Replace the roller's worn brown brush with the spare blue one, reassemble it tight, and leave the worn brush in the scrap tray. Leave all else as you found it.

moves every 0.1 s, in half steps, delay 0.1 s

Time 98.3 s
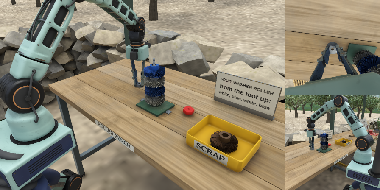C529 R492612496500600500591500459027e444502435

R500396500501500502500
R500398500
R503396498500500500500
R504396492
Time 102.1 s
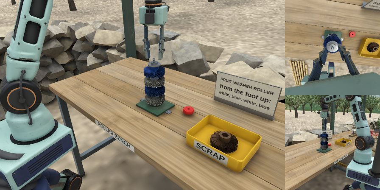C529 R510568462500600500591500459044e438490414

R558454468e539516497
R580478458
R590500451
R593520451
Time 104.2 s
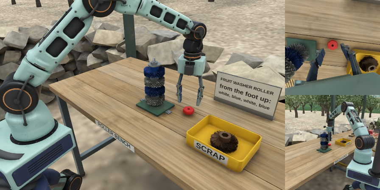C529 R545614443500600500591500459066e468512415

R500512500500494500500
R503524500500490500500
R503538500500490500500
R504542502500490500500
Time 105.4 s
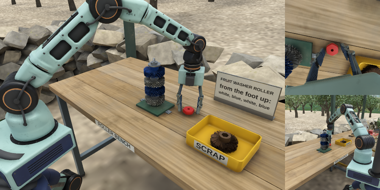C529 R546625444500600500594500467060e472516416

hold
hold
hold
hold
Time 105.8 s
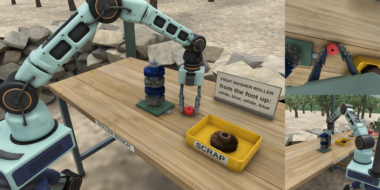C529 R546625444500600500594500467045e472516416

hold
R500482500500488500500
R500460500500474500500
R500428500500454500500
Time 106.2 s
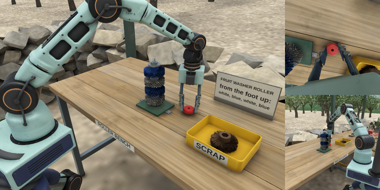C529 R546622444500600500596500473045e472515415

R500408500500438500500
R500394500500432500500
R499394498500432500500
R500396500500432500500
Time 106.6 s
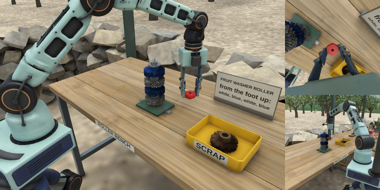C529 R546602444500600500598500517045e468510411

R500394500500430500500
R497396502500430500500
R491400504500430500500
R475402513500430500500
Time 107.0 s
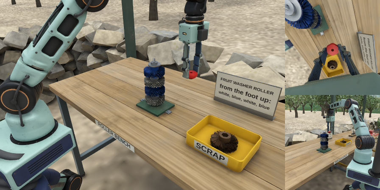C529 R545580444501600500576500564045e465506408

R458412520500430500500
R438430530498430501500
R422448538498430501500
R412470545501430502500
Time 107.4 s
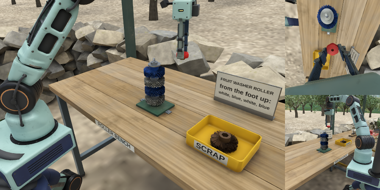C529 R534562449501600500533500594045e459501407

R408488546501432502500
R411498544501434502500
R419504541500440500500
R446516528500462500500
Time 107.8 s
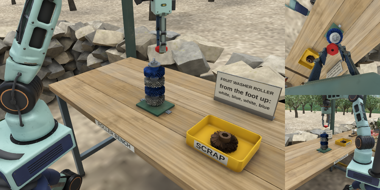C529 R515560459501600500483500599045e447493406

R476528512501486502500
R495530503
R500524500501500502500
R500518500
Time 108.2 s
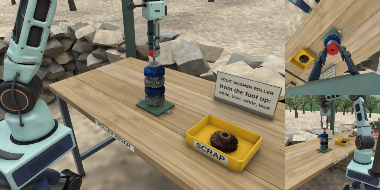C529 R510565462500600500471500596045e443491405

R500516500
R500510500
hold
hold
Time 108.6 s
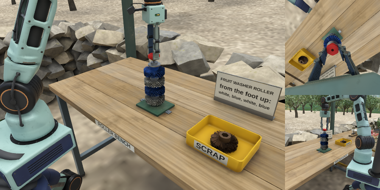C529 R510568462500600500471500596045e443491405

R500504500
R500510500500506500500
R500508500500546500500
R500504500500588500500
R500506500500606500500
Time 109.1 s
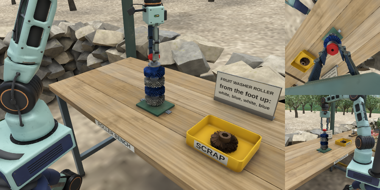C529 R510569462500600500485500599045e443491406

R501506502498610501500
R501506502498610501500
R501506502498612501500
R501506502498612501500
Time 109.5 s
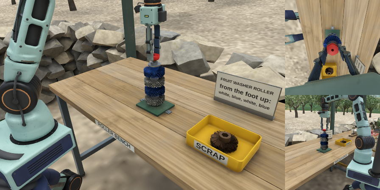C529 R510569462500600500560500580045e441490408

R503506500498612501500e500500507
R503506500498612501500
R503506500500612503500
R503506500500612503500
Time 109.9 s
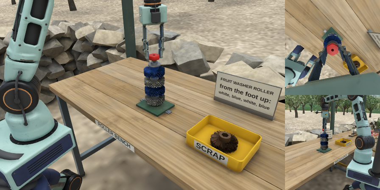C529 R510569462501600500599499510045e440490410

R503506500500612503500
R503506500500614503500
R502506499500612503500
R503506498501612502500
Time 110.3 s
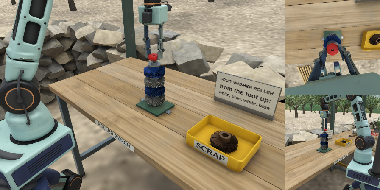C529 R510569462501600500575499434045e438490413

R503506498501610502500
R502506499501610502500
R502506499501612502500
R502506499501614502500
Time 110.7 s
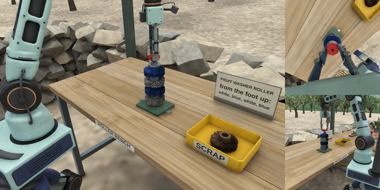C529 R510569462501600499504499400045e437490415

R500506497501614502500
R500506497501612502500
R500506497501612502500
R500506497501610502500
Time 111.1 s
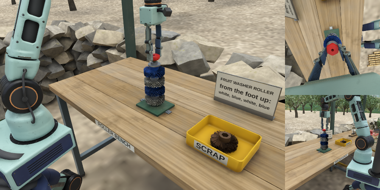C529 R510569462500600499428500430045e435490417

R499506498500612500500
R499506498500612500500
R499506498500612500500e497500502
R500506500500610500500
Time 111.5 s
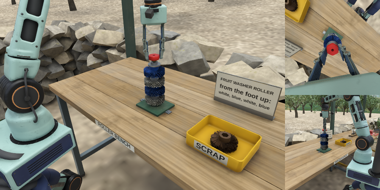C529 R510569462500600500400500505045e434490419

R500506500500604500500
R500506500500568500500
hold
hold
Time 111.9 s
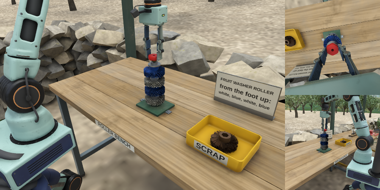C529 R510569462500600500426500567045e433490420

hold
R500500500
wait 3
R500504500500494500512
R499506498500482500500
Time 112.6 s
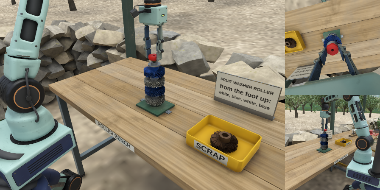C529 R510569462500600500427500568045e433490420

R500506500500448500500
R500500500500412500500
R500498500500394500500
R500500500500390500500
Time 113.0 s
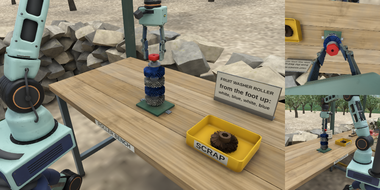C529 R510570462500600500407500537057e433490419

R500500500500392500500
R500500500501392502500
R500498500503392500500
R500500500502390499500
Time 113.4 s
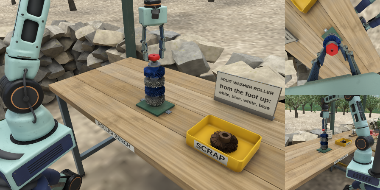C529 R510569462500600500409500458057e435490417

R500500500500390500500
R501500502500390500500
R501500502500392500500
R500498500500390500500
